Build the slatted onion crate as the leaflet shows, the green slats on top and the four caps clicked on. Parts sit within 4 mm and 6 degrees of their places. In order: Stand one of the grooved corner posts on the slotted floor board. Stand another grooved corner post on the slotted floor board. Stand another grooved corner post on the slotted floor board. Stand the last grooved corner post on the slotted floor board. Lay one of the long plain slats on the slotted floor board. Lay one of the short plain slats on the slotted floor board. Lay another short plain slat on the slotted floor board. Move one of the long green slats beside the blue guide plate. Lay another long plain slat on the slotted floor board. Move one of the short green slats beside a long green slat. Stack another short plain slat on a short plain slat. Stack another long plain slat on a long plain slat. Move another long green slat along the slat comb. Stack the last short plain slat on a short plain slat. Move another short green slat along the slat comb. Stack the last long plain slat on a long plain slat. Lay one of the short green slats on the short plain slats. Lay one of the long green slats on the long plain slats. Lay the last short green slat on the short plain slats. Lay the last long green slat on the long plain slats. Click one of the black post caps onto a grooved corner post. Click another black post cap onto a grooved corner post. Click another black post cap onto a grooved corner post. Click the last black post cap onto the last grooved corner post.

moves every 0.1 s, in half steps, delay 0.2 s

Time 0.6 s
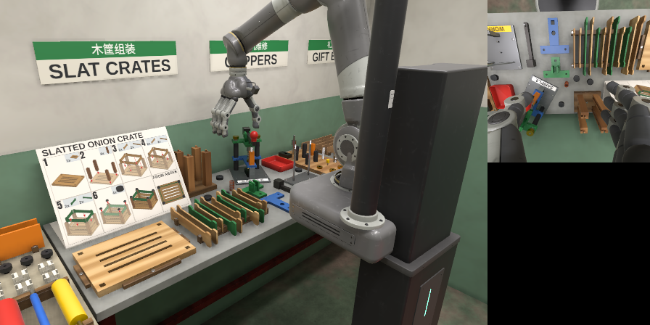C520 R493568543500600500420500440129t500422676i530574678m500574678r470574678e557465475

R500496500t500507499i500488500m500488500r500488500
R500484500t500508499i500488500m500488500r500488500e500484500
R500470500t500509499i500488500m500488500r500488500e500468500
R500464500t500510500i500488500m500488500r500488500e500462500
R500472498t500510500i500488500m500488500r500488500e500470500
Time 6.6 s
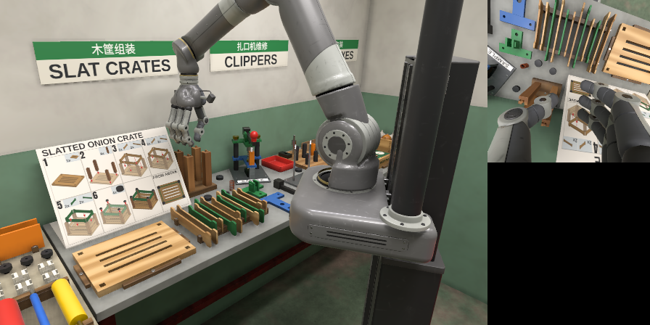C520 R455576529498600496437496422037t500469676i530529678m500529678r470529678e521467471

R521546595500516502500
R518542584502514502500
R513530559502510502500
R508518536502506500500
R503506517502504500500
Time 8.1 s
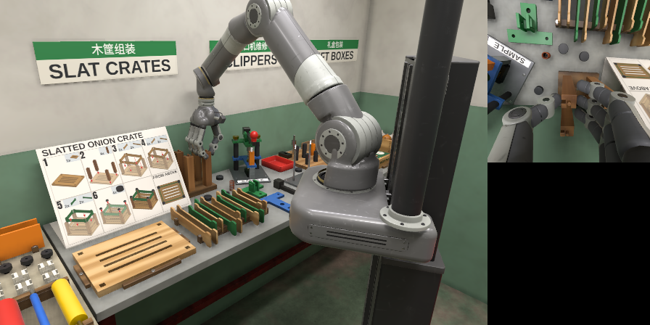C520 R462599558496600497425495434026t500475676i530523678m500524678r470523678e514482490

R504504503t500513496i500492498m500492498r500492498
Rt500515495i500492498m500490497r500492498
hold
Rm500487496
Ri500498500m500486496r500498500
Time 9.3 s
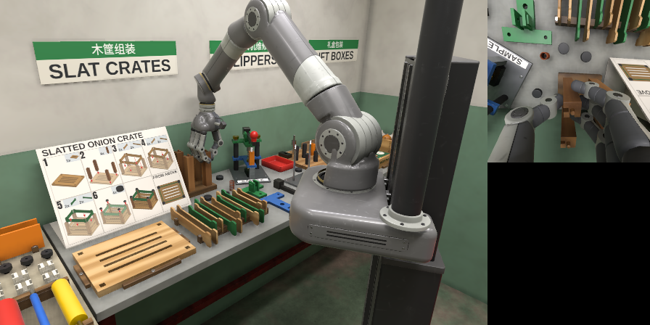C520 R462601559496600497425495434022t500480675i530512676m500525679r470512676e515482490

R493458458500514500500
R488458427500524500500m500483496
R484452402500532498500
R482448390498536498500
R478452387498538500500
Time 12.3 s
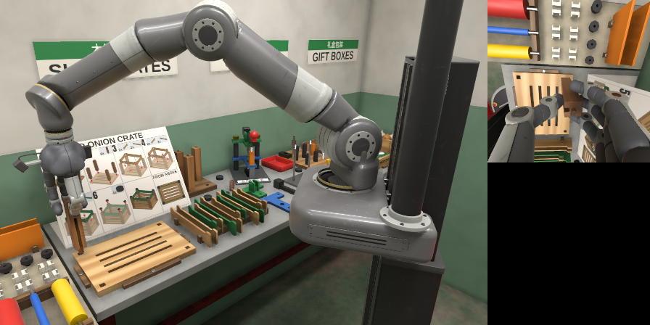C520 R389596441496600504434494575022t500480675i530511676m500525680r470511676e483491427

Rt500510497m500481493
R500500502
hold
R500500502
hold
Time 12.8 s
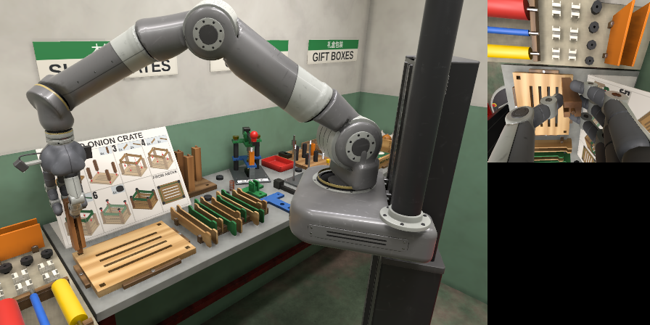C520 R389596441496600504434494575022t500479676i530511676m500525679r470511676e483491428

hold
R497502506500506500500
R496504510500510500500
R497506508
R500506502
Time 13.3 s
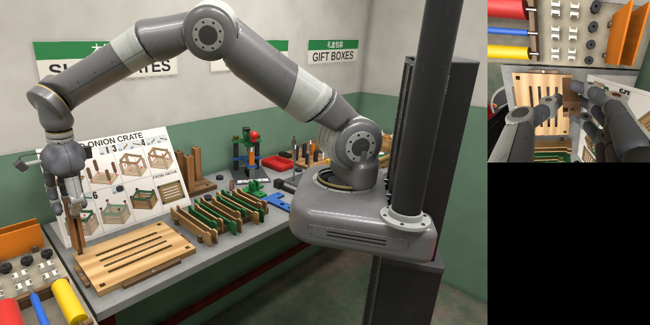C520 R388596442496600504436494577022t500479676i530511676m500524679r470511676e482492428

R500506500
R500508500
R500510498502500500500
R503514496504500503500
R505518497
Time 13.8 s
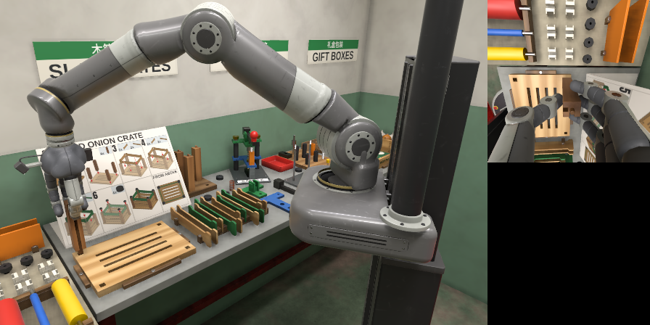C520 R388599443496600504437494578022t500479676i530511676m500524679r470511676e481493428

R505518497502500502500
R502512498502500502500
hold
hold
hold
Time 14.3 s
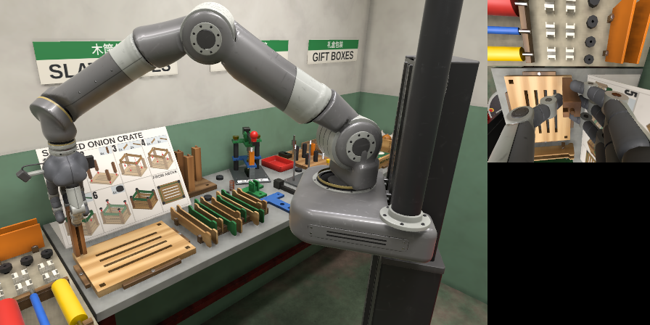C520 R388602442494600506437491577022t500479676i530511676m500524679r470511676e482492426

R500500500t500506498m500491497
Rt500499500m500499500
R500498500t500498500i500502500m500501500r500502500
Rt500497500i500503500m500502500r500503500
Rt500496500i500505500m500503500r500505500
Rt500492500i500512501m500507499r500512501
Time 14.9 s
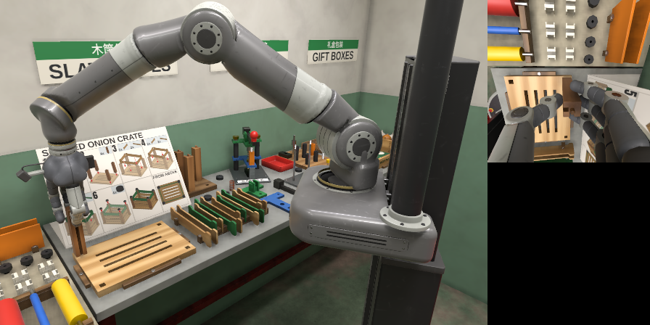C520 R388602442494600506437491577026t500477676i530511676m500526680r470511676e482492426

Ri500514502m500506499r500514502
Ri500512502m500501499r500512502
Ri500507501r500507501
Rm500497500
hold
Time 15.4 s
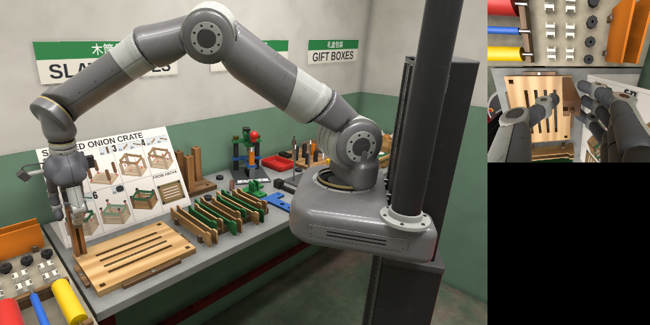C520 R388602442494600506437491577039t500470676i530526678m500532678r470526678e482492426

R500498498
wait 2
Ri500501501r500501501
hold
R500492500i500501500r500501500
R500474500
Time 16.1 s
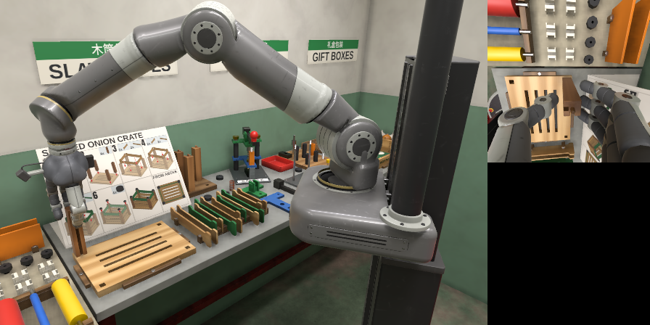C520 R388602442494600506437491577037t500469676i530529678m500529678r470529678e482492426

R509458510
R520448524
R535444544502500500500
R554446568
R567448582502500500500
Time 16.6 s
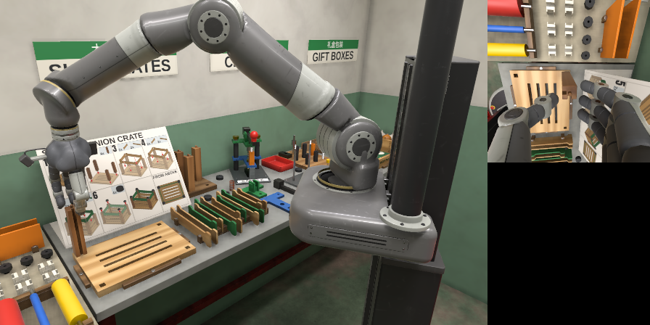C520 R393591447493600507437490577037t500469676i530529678m500529678r470529678e488485428

R573446587
R572448589502498500500
R570454591
R569462595502500498500
R569468599502500500500e543472523
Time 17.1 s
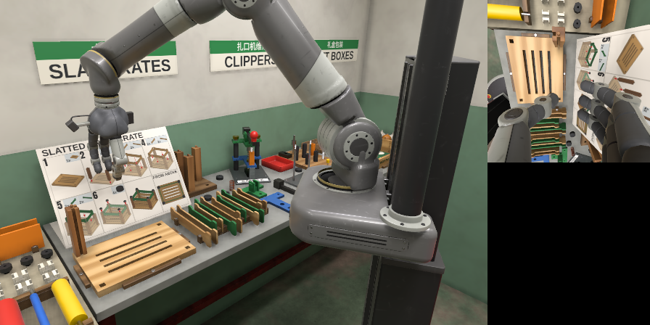C520 R412576471492599508436488576037t500469676i530529678m500529678r470529678e504470437

R568476603502498500500
R568486605
R563494606504500501500
R561498608
R563500606502500500500
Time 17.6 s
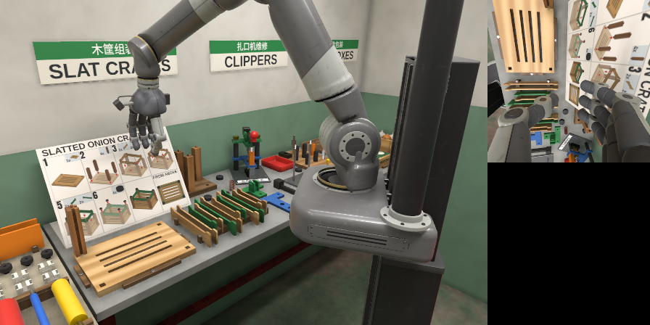C520 R431571500490599510436486575037t500469676i530529678m500529678r470529678e515464445

R563502608502500500500
R553514608504500501500
R541536606
R526558598502498500500
R512570587504498503500
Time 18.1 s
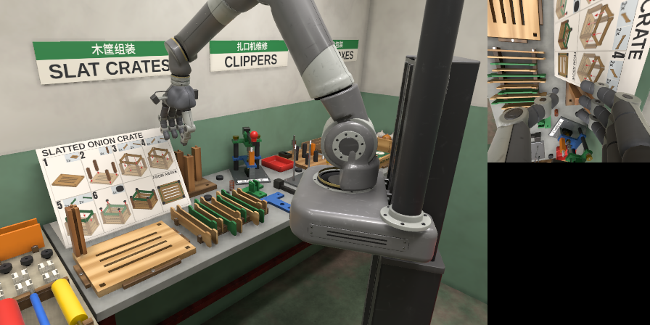C520 R446575530490599512436484575037t500469676i530529678m500529678r470529678e515466456

R504566561
R501550531
R499530508
R498512500
hold
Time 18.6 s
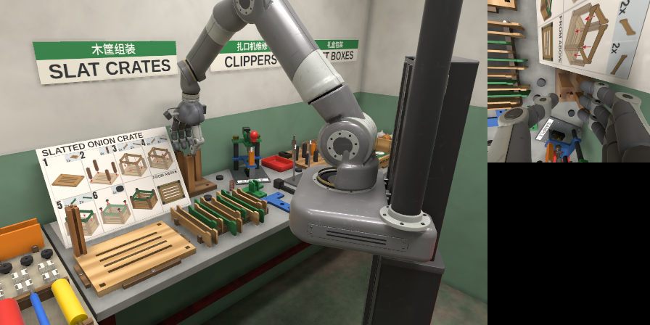C520 R448590544489599513435483574037t500469676i530529678m500529678r470529678e508473467

hold
R500500498
R500506498
R498520500
R498534502t500509500i500492500m500491500r500492500
R498542502t500512500i500488500m500488500r500488500
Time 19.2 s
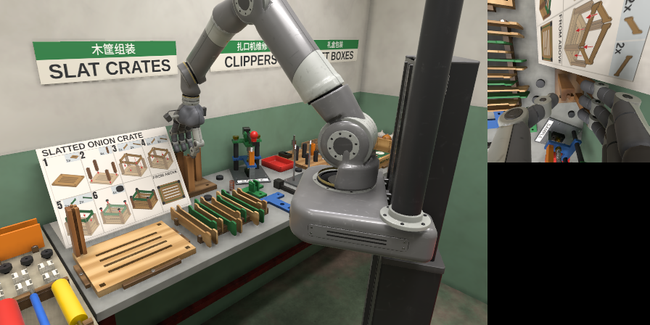C520 R448591544489598513435482574037t500469676i530529678m500529678r470529678e507474467

R500542500t500505499i500497500m500497499r500497500
R500536500t500504498i500499499m500498498r500499499
R500526498t500508497i500499499m500494498r500499499
R503512496t500513495i500495498m500490497r500495498
hold
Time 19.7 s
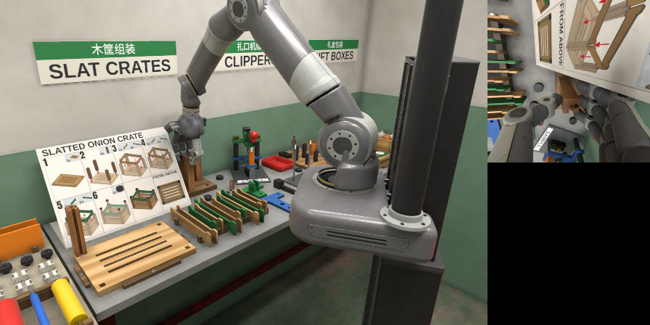C520 R447602544489598513435483574025t500476675i530523678m500524678r470523678e503477470

Ri500495499m500488497r500495499
R500502500t500510497m500487497
hold
Rm500486496
hold
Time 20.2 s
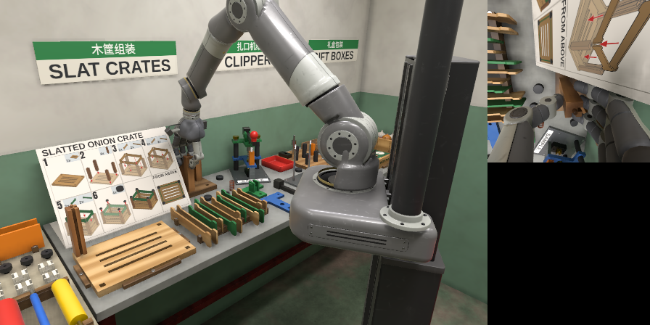C520 R448602544488598514435482574022t500480674i530516676m500526679r470516676e504477470

Ri500499500m500484496r500499500
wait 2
R500488500
R500476500
R500464498500498500500
R504458490500496500500
R515462472500484500500
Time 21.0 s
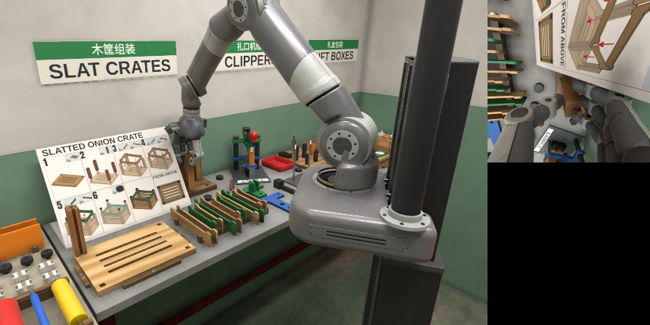C520 R448599544488598513435482574022t500480675i530515676m500525679r470515676e505475468

R527466448498472500500
R535462425498460500500
R540460407500450498500
R538468395500446498500
R533478390498444500500
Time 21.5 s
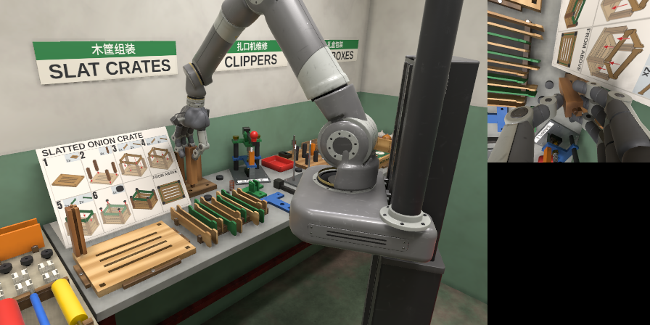C520 R454588530485598510418482555022t500480675i530515676m500525679r470515676e521464460

R523488386498444500500
R517496385498446498500
R511504384498446498500t500511497i500499500m500484495r500499500
R507510384498446498500
R503516383498446498500
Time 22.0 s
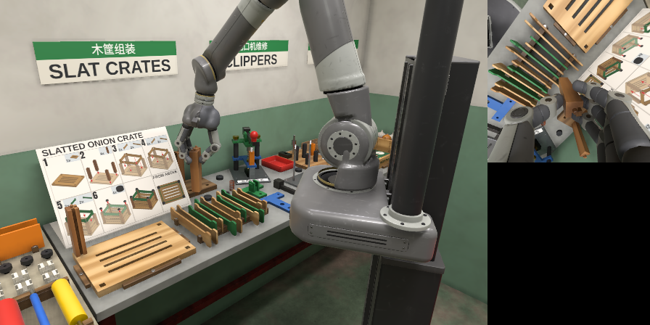C520 R461584499482598502402482506022t500480675i530515676m500525679r470515676e537456449

R499520386498446500500i500499500m500483495r500499500
R494522388498446500500
R494524390498448500500
R492524399498454500500
R493522418498462500500
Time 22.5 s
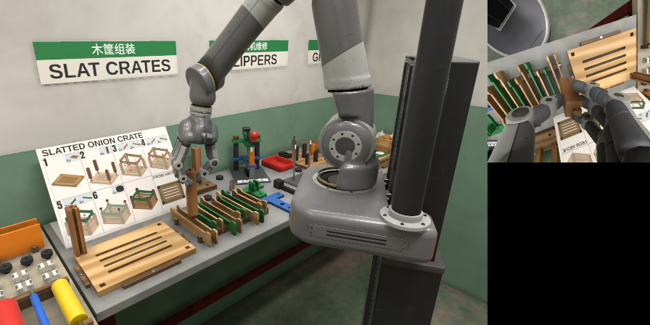C520 R461589467485599493412483456022t500480676i530514676m500525679r470514676e540455444

R496524451498476500500
R498524477498490500500
R499514494
R500504498500500500500
hold
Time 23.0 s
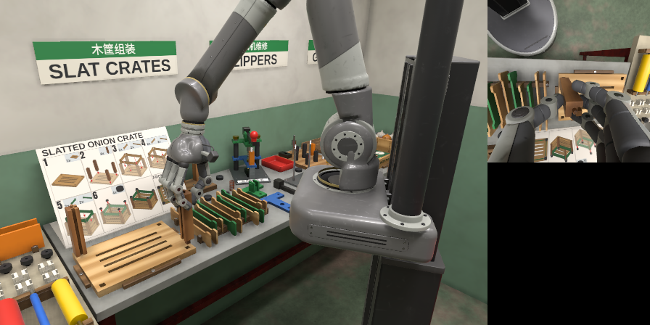C520 R460596451488599489425483435022t500480676i530514676m500525679r470514676e535456444

hold
R498502502
R498504502
R500506500500498500500
R500508500m500482494
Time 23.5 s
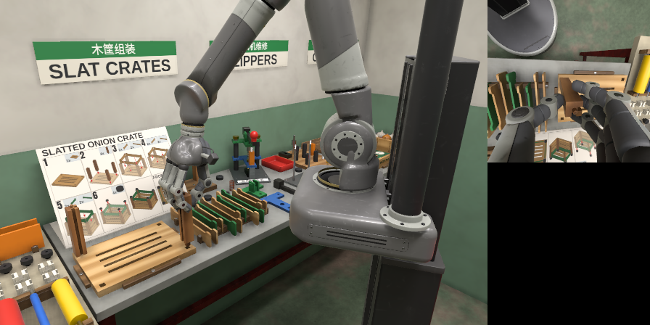C520 R460596451487599489425483435022t500480676i530514676m500525679r470514676e535456444

R500512500
R502516500500500502500
R502518502
R502518502
R500512500
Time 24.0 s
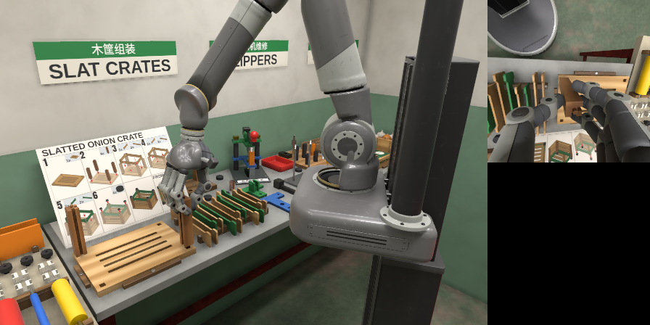C520 R460600451487599489426483435022t500480676i530514676m500525679r470514676e532457445

hold
hold
hold
Rt500508498m500486496
R500498500t500503499m500495499
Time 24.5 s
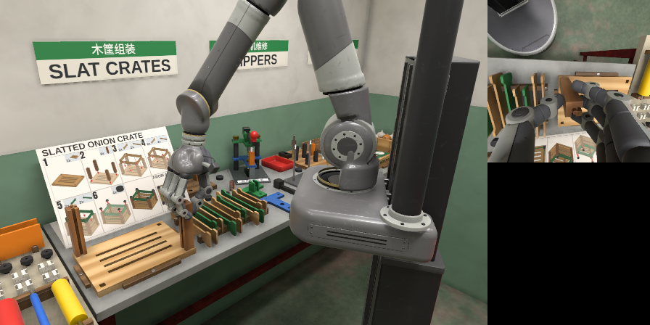C520 R460602451487599489426483435022t500480676i530514676m500525679r470514676e531457446

R500496500t500499500i500501500m500501500r500501500
Rt500498500i500502500m500502500r500502500
Rt500497499i500504500m500503499r500504500
Rt500496499i500505500m500504499r500505500
Rt500491500i500511501m500506499r500511501
Ri500511502m500502500r500511502
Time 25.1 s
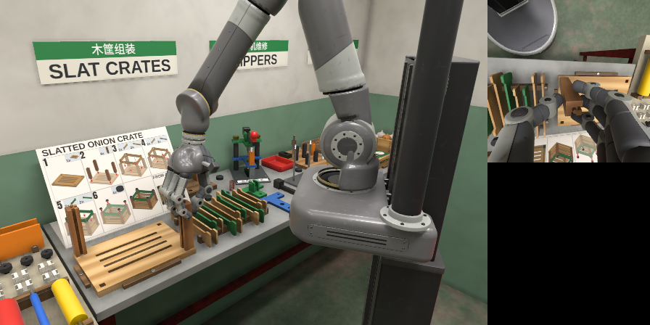C520 R460602451487599489426483435028t500477676i530516676m500528679r470516676e531457445

R500498500m500499500
R500486500i500505501r500505501
R500470502t500499500m500498499
R500448510
R500426524
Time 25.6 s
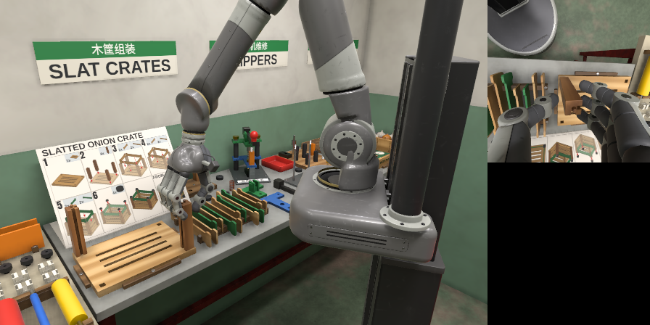C520 R460599451487599489426483435038t500469676i530528678m500530679r470528678e534456445

R497412542502500500500
R494406558504500501500
R494422574504500499500
R494442584504500499500
R494466574504500499500
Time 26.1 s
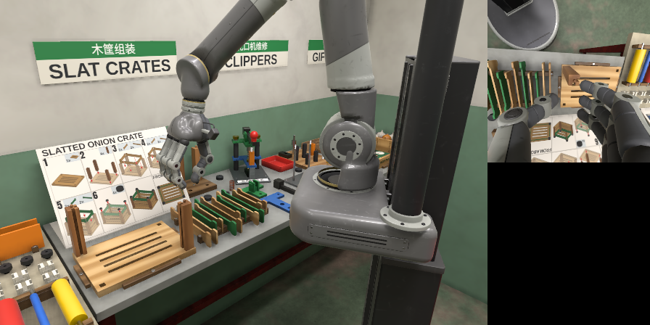C520 R459577462486599491426483434037t500469676i530528678m500529678r470529678e547454442

R495486554
R496498548502502498500
R495504554504500499500
R493506576504500501500
R492510598504500501500
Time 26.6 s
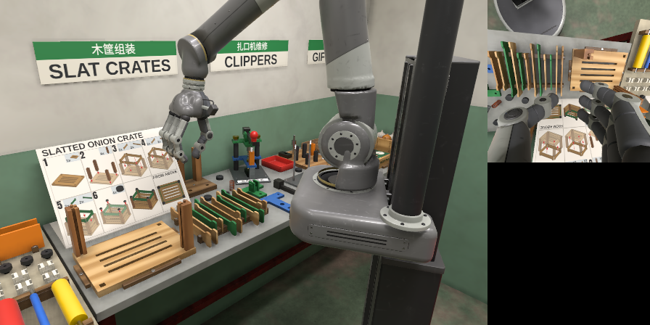C520 R458571479487599494426486434037t500469676i530529678m500529678r470529678e543454445

R491516612506500501500
R491520616506502501500
R491522614506502501500
R491522616506500499500e448528546
R491522616506500499500
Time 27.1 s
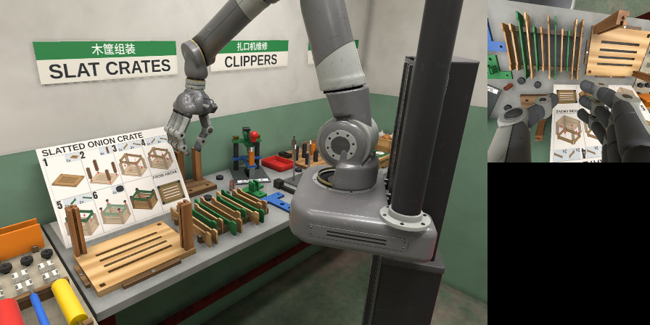C520 R456575508486599497426488434037t500469676i530529678m500529678r470529678e531459457

R491522614506500501500
R491522616506500501500
R491522616506500501500
R489524614508502501500
R491522614
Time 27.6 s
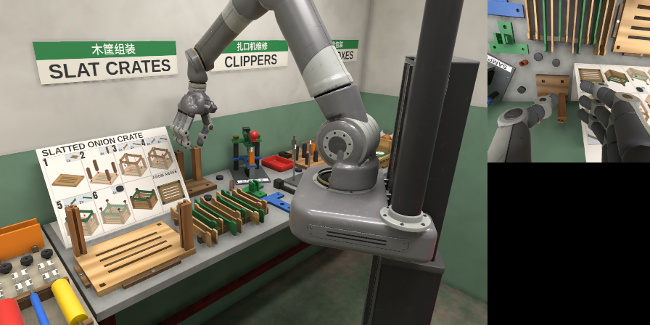C520 R453581541487599501426492433037t500469676i530529678m500529678r470529678e518470474

R493520602506500503500
R491520588506500503500
R493522556
R496526526504500501500
R499518508
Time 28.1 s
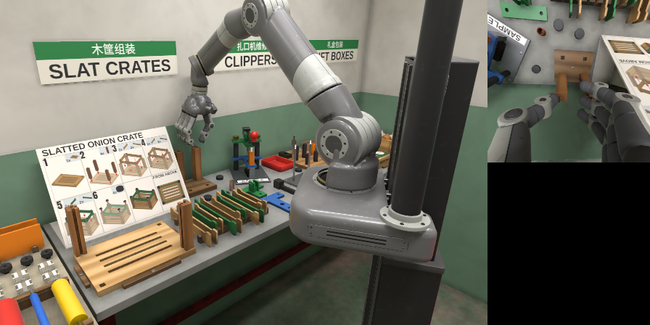C520 R451587569487599505426494434037t500469676i530528678m500529678r470529678e511483489

hold
hold
hold
R500512500
R500526500502500500500t500504500i500496500m500496500r500496500
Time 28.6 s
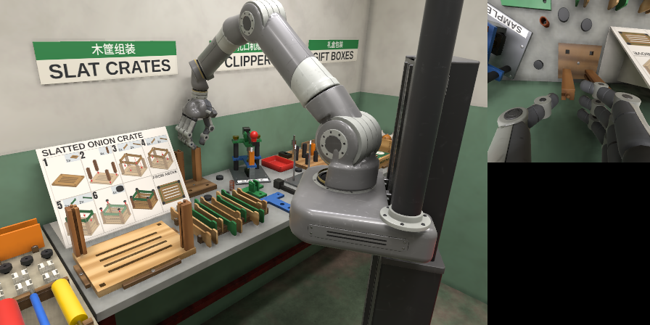C520 R451591571487599507426494433037t500469676i530529678m500529678r470529678e511484490

R500540502t500512500i500489500m500489500r500489500
R500544500i500489500m500489500r500489500
R500538500t500503499i500499500m500499500r500499500
R500528500t500505497i500500499m500497498r500500499
R502520500t500510495i500498498m500493497r500498498
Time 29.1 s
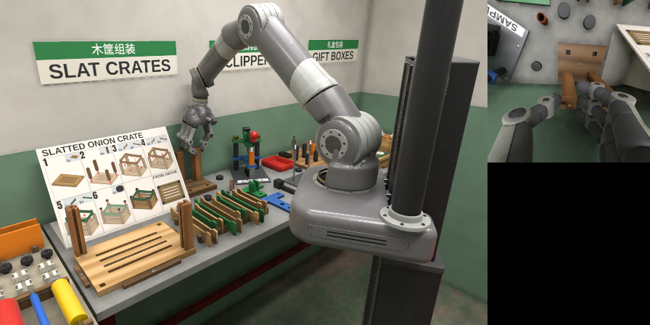C520 R451599571487599507426495433024t500476676i530519678m500523679r470519678e509487492

R504508503t500512495i500495498m500491497r500495498
Rt500511497i500495499r500495499
Rm500490497
R500500500m500488497
Ri500498500m500487497r500498500
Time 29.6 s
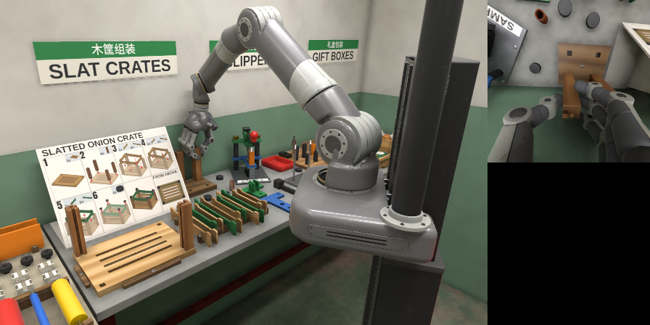C520 R451602571486599508426495433022t500480674i530516676m500525678r470516676e509488493

Rt500509497m500486497
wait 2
R500488500
R500474500
R500462498500504500500t500510497i500499500m500485496r500499500
R499458492500510500500e498482477
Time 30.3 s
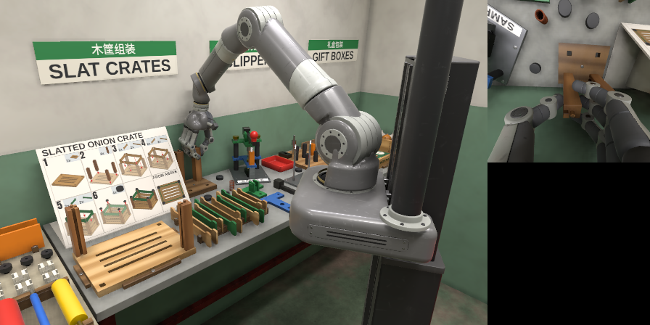C520 R451601571486599507426495433022t500480675i530514676m500526679r470514676e510487492

R498464475500524500500
R499472457500540498500i500499500m500484495r500499500
R500472441500556498500
R497468431500566500500
R496466424500570500500
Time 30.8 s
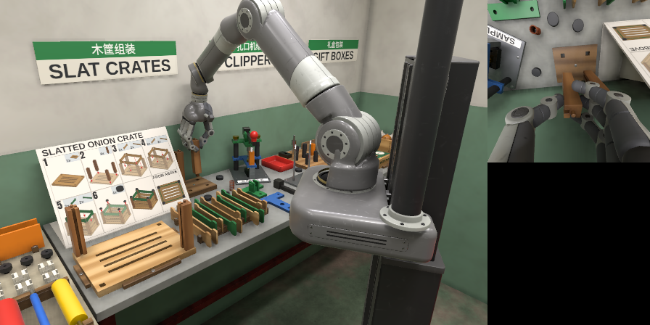C520 R451591564489599511412495453022t500480675i530513676m500526679r470513676e508479481

R498466425498572500500
R498466427498574500500
R498468429500572498500t500510497i500499500m500483495r500499500
R494472426498572498500
R492476426498572500500
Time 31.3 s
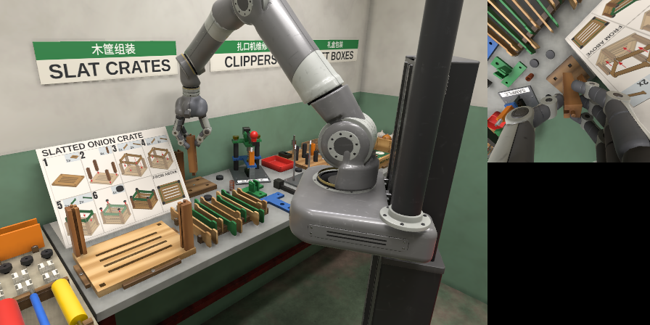C520 R451582544497599515402494520022t500480675i530513676m500526679r470513676e507471460

R491482434500564500500e485498445
R489490441498556498500t500511496m500482494
R489498456498540498500
R493500470500530500500
R493502466500534500500
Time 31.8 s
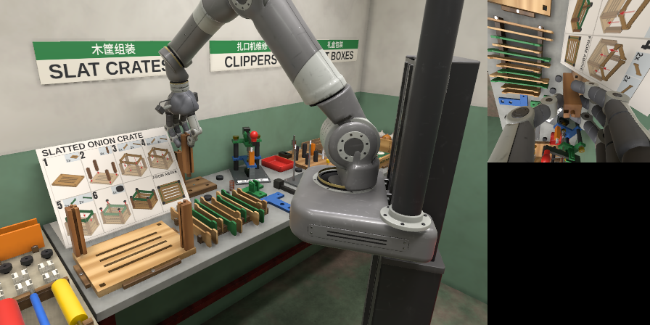C520 R449577526506599514431494572022t500480675i530512676m500526679r470512676e504471447

R487504453498544500500
R478512440498556500500
R474518435500566500500
R473524433500572500500
R471530432500572500500
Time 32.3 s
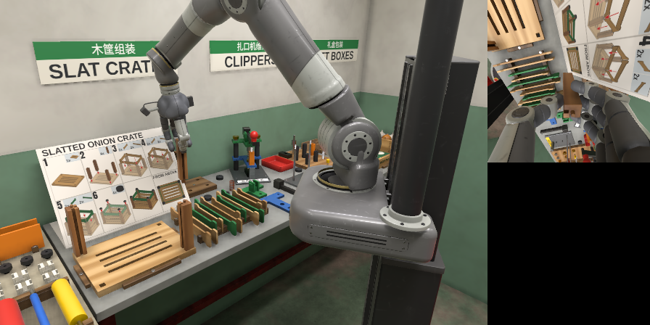C520 R445579513511599510468494595022t500480675i530512676m500526679r470512676e499474439

R470532434500572500500
R470532434500572500500
R470530434498572502500e468536458
R470530436500570502500e473534457
R473528445500562500500e480528464
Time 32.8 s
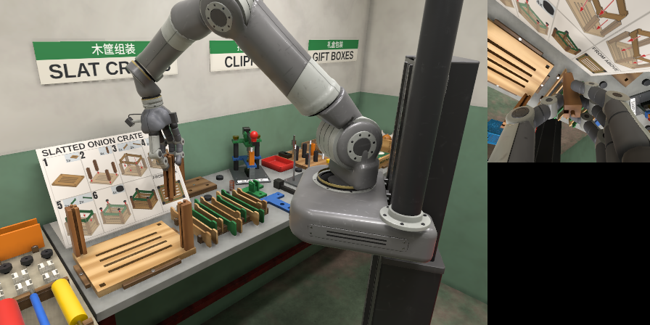C520 R437587494515599501537494593022t500480675i530512676m500526679r470512676e490482427

R479524454500550500500e485524471
R488524472500532502500e489518480
R496526487498516502500
R499516496
R500506500500500500500
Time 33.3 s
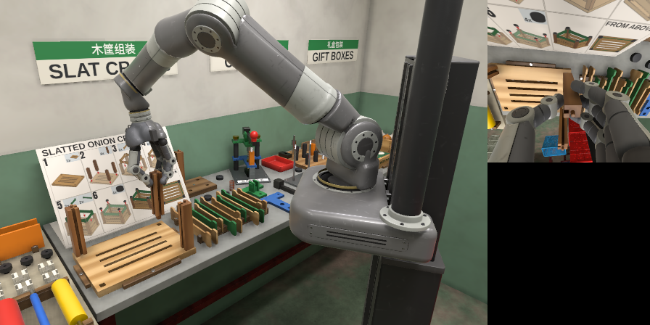C520 R431595481513599494575494566022t500480675i530512676m500526679r470512676e486489420

hold
R500498500t500510497i500499500m500481494r500499500
hold
R502500500500498500500
R504500501
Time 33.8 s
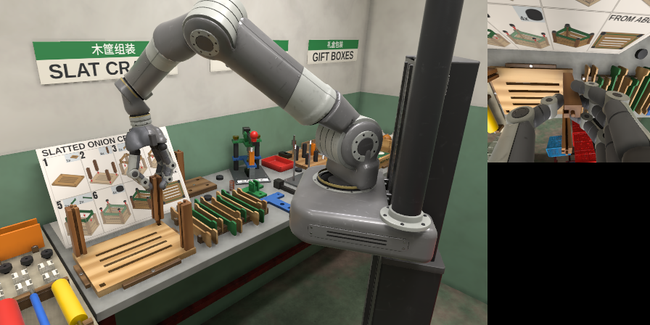C520 R431596481513599493576495565022t500480676i530512676m500526679r470512676e485489420

R504504501500498500500
R502508500
R498512500500500498500
R496514499
R496518499503500496500
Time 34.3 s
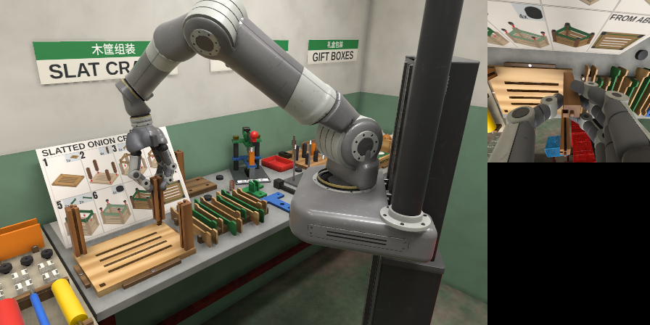C520 R432598481513599494575495566022t500480676i530511676m500525679r470511676e485490420

R496526497503500494500
R496524497
hold
hold
hold
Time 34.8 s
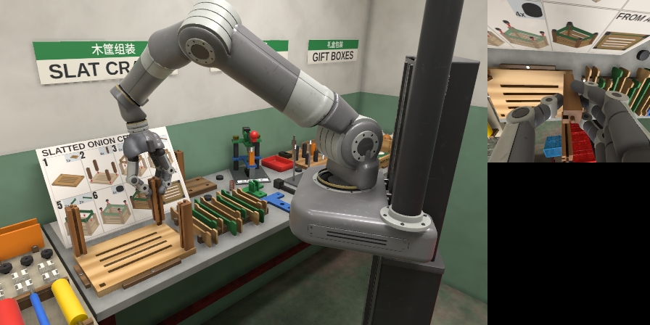C520 R430601481516599495574491566022t500480676i530511676m500525679r470511676e483493420

R500494500
R500482500
R500484502
hold
hold
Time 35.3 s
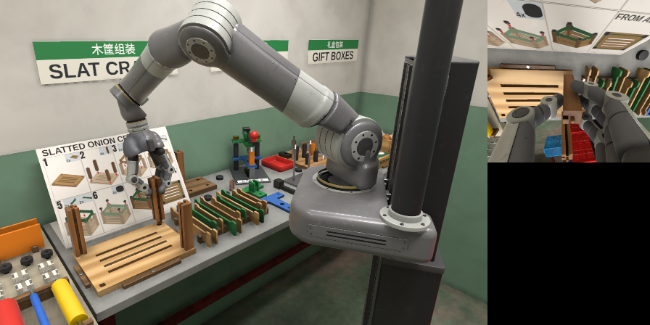C520 R430599481516599495574491566022t500480676i530511676m500525679r470511676e483492420

R498504498
R499506496500502500500
R498508498
R500508500
R502510502498500502500
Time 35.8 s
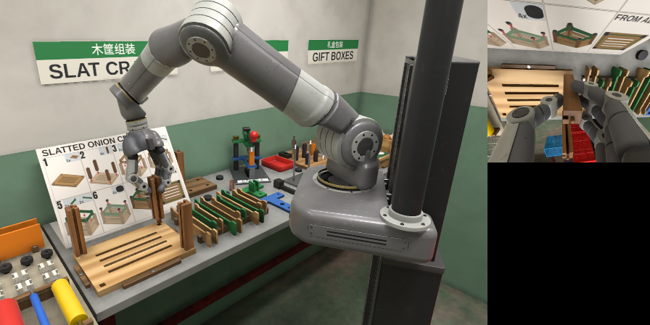C520 R430600480516599495575491566022t500480676i530511676m500525679r470511676e483492420

R502514502
R504518503498500502500
R504518503497500504500
R504512501
hold
